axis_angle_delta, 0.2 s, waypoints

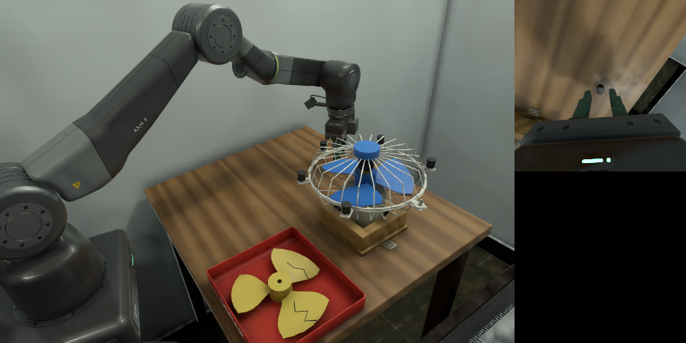R 754 215 43, 0 0 -100, 75 66 0, 33. Camera 308 -524 571, 22 81 -55, 94 -33 -11

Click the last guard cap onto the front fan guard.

position: 0.0 0.0 -1.6
